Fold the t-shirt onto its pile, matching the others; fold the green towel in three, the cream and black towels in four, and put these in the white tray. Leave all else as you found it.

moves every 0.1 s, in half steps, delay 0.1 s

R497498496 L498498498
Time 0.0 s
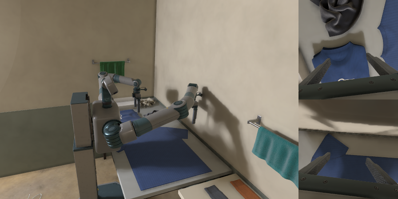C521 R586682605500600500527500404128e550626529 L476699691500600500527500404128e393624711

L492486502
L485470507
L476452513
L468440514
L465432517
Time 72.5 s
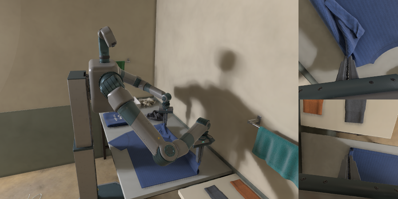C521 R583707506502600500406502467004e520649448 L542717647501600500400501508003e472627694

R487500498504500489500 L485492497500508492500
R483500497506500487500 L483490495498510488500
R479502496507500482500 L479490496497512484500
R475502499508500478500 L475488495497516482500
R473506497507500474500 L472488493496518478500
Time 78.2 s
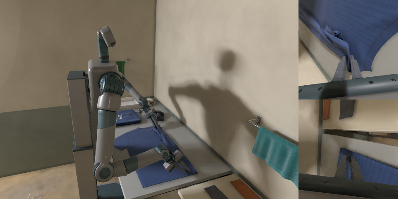C521 R566722503567571523433571476015e443680455 L526723644552577462438564546015e432624710

R487490496500500502500 L492488502
R480484494500500502503 L491484506502500502506
R476476490501500504500 L490478510503500504500
R471468489499500504504 L488470512503500506503
R474464491498500509500 L488466510505494507500
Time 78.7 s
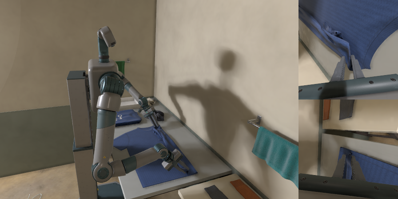C521 R563720502566572523432570476025e441679453 L524720645551578463438563546024e431622710

R478462494495500515505 L487464507506488511505
R484460499494500520500 L488462500509480517500
R484458503491500526504 L489460496510474520505
R485458507490500531500 L490458492513468524500
R482458512490500532506 L490456488513464526505
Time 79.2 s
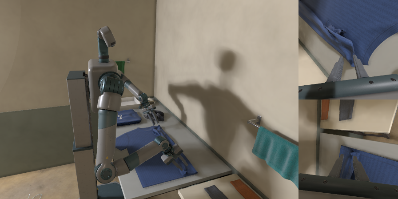C521 R559712501557580520425560473034e446678451 L522713646546584472427554541034e430620712

R481458516488500535500 L489458486513462528500
R479462518488500535500e612496509 L486460482513460528503
R482466524488500535500e618486502 L485466476512460528500
R483472526488500533505e620478497 L487470472508460529500
R485476529488500533500e618472500 L489474463506460529500
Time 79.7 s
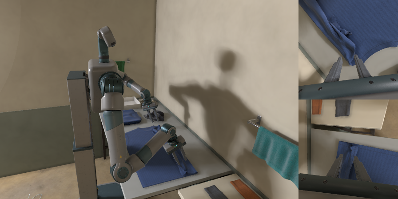C521 R556705505537592513413539470045e466678452 L520706643534594490409535523042e438623709

R484478536490498531500e613472507 L490478457501460528504
R487480541491498528500e609472514 L493480452501462526500
R490482545491500526503e601472519 L492484449501464526500
R490486545492500524500e594472523 L494486448501466524500
R492486544494500522500e586470522 L496488448500470522500
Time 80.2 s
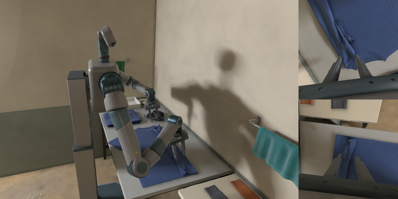C521 R554701513518598506407519467048e488673453 L519702634517599498401517498046e453628703

R494490542494500520500e578468516 L497492452499474518500
R495492538495500517500e573464510 L498492456501476516503
R496494531496500513500e564466506 L497494464500480512500
R495496527496500511503e552472506 L498496468500484510500
R496496521498500509500e540478509 L497498474500488508500
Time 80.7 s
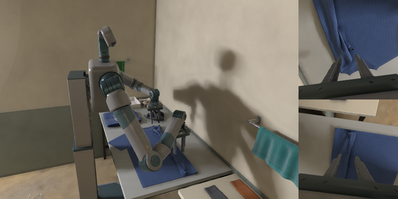C521 R553700521506600502406506467048e503666456 L518701625505600500402505480049e465633695

R497496517498500509500e532482508 L498498478499490506500
R497498515e527484505 L497498484501492506500
R498498513499500504500e523486504 L497498486501494504500
Re516490501 L498498490
L499498494500498502500
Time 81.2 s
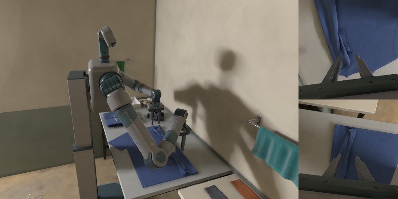C521 R553700524501600500406501467051e510663457 L518701622501600500403501474049e469635691

hold
hold
hold
L498498500500498500500
L498500500500496500500
L496500501500494500500
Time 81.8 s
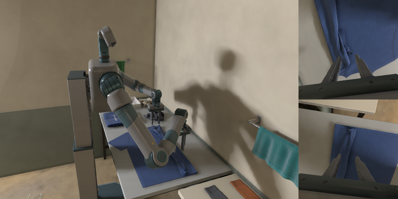C521 R553700525500600500406500467051e511662457 L518701621500600500404500473049e470635691

L496500499500492500500
L496498499500490498500
L498498498500488498500
L496498501500486500500
L496500501500482500500
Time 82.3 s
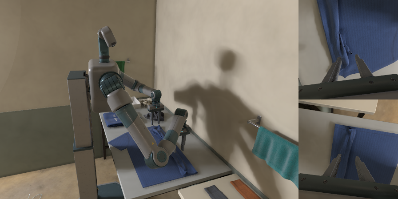C521 R553700525500600500406500467051e511662457 L518701621500600500405500468049e469635691

L496500499500478500500
L496502499500474500497
L496502499500472500500
L494504499500468500500
L494506499500464500500
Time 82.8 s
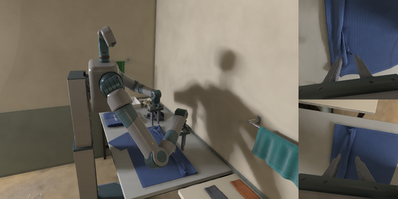C521 R553700525500600500406500467051e511662457 L518701621500600500411500454046e468637690

L494508499500462500500
L494510501500458500500
L494514501500456500497
L494516501500452500500
L494518499500450498496
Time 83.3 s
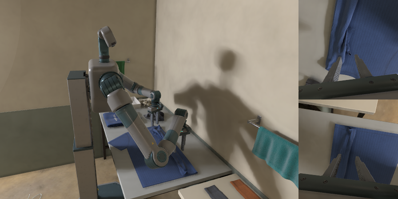C521 R553700525500600500406500467051e511662457 L517703621500600500427500432045e466640689

L492520500500448498500e486520492
L494522499500448500500
L494524501500448500500
L494526501500448500500
L494526501500450500500
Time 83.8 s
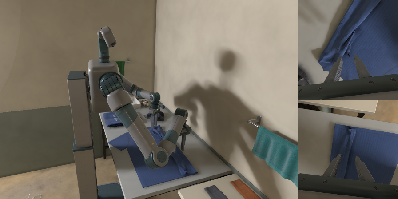C521 R553700525500600500406500467051e511662457 L516707621500600500455500410041e463645687

L494526499500452500497
L496526499502460500500
L494528499502468500500
L496530499500478500500
L496530501500486498500
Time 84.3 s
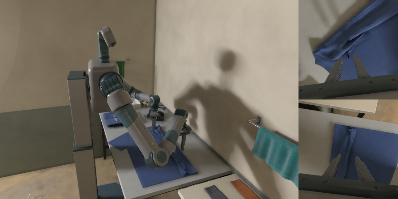C521 R553700525500600500406500467051e511662457 L515713621500600500485500401038e459650685

L496532501500492498500
L496532501
L498530498500496500500
L498526498
L498524498
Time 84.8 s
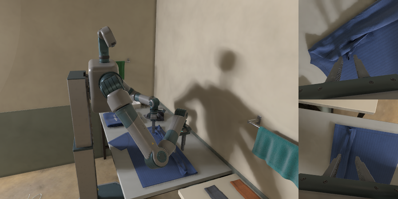C521 R553700525500600500406500467051e511662457 L515720622500600500492500400038e456653683

L498520500500498500500
L498516500
L498512500
L496510501500498500500
L498508500
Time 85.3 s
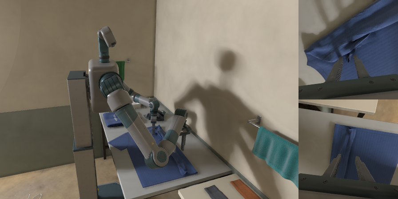C521 R553700525500600500406500467051e511662457 L515724621500600500493500400038e456654682

hold
hold
L498500498
L498500498500500498490
hold
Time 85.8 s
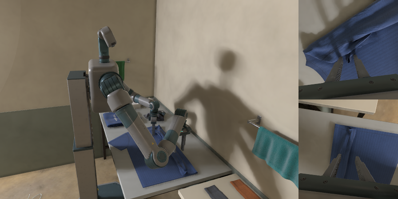C521 R553700525500600500406500467051e511662457 L515725621500600500494500400036e455655682

L498498500
hold
hold
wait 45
L498498500500500500490
hold
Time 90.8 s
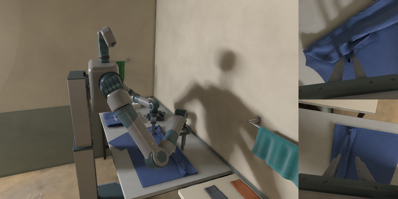C521 R553700525500600500406500467051e511662457 L515725621500600500494500400028e455655682

hold
hold
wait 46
L498498498500500500491
hold
L498498498500500500497
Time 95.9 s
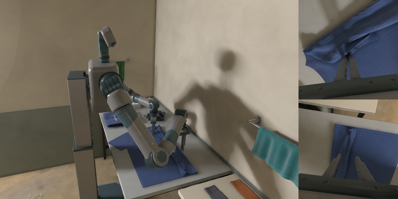C521 R553700525500600500406500467051e511662457 L514725622500600500494500400009e455655682

hold
hold
L500500500
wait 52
L496496499
L493496497
L491494496
